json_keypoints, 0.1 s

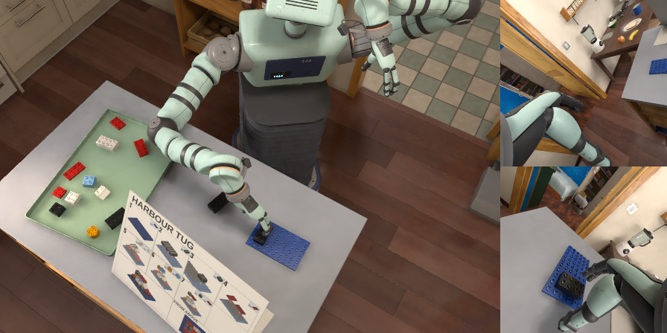R 621 -182 65, -1 0 -100, 78 63 0, 74, tips 13 -4 104, 17 82 105, 3 83 105. L 382 159 334, 0 0 -100, -91 -42 0, 81, tips 13 10 103, 18 -89 104, 3 -90 105. Base. Camera 1121 -257 1199, -51 6 -86, 11 99 0
{"right": {"points": [622.0, -182.4, 184.9, 584.8, -211.9, 65.1, 657.9, -152.8, 64.7], "thumb": [12.7, -4.1, 104.4], "index": [17.2, 82.4, 105.4], "middle": [3.5, 82.7, 104.9]}, "left": {"points": [382.0, 158.8, 454.3, 336.4, 137.5, 334.3, 427.7, 179.6, 334.3], "thumb": [12.8, 10.3, 103.3], "index": [17.8, -89.0, 104.3], "middle": [3.5, -89.5, 105.2]}, "base": [0.0, 0.0, 0.000]}

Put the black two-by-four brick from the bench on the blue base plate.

{"right": {"points": [605.7, -200.5, 186.2, 561.7, -218.5, 66.5, 648.3, -181.9, 66.0], "thumb": [12.7, -3.4, 104.3], "middle": [3.8, 82.7, 104.9]}, "left": {"points": [381.8, 158.7, 454.1, 336.2, 137.4, 334.2, 427.5, 179.6, 334.1], "thumb": [12.7, 10.3, 103.3]}}
